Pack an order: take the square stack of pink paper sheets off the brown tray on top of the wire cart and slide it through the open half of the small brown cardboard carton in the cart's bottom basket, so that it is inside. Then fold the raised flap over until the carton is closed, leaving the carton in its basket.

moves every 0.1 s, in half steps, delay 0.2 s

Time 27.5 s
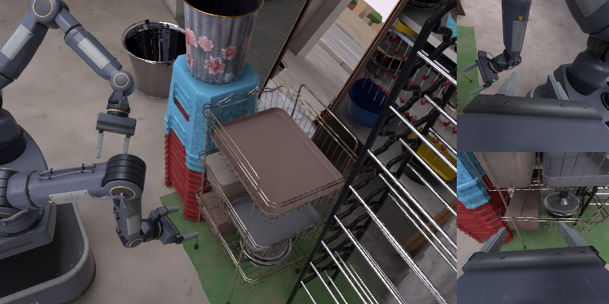C547 R498817454571547552559500419110e459711416 L439751462493557418403478493060e384687551

hold
hold
hold
hold
hold
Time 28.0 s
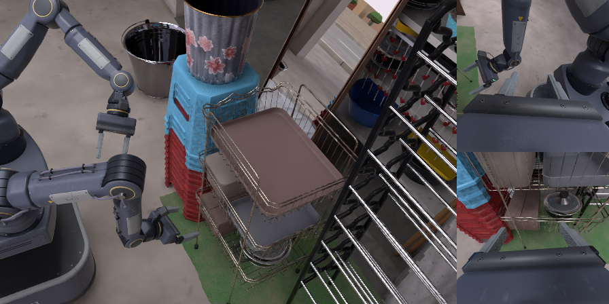C547 R498817454571547552559500419110e459712416 L439751462493557418403478493060e384687551

hold
hold
hold
hold
hold
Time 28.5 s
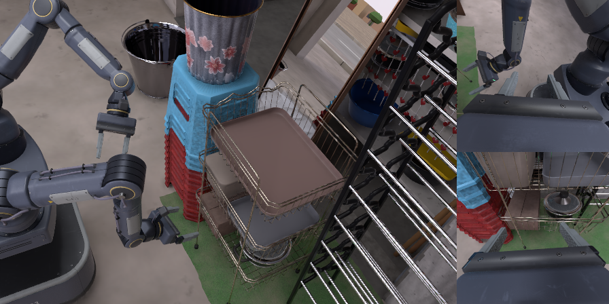C547 R498817454571547552559500419110e459712416 L439751462493557418403478493060e384687551

done
